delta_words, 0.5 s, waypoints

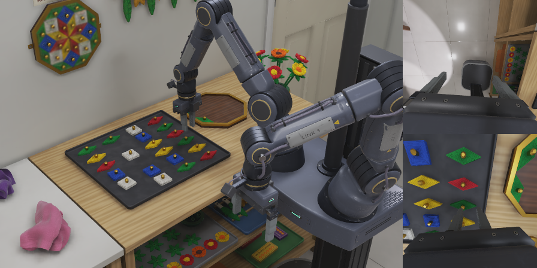R -46 1120 1755, 4 100 -3, 65 0 76, 31. L 126 910 993, 0 100 0, -59 0 81, 110. Base. Camera 1189, 0 55 83, 100 0 0

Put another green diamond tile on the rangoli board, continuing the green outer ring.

R left 10 down 38 near 19 tipnear 1 ccw 4 tipright 1 L right 0 tipaway 0 B500500500
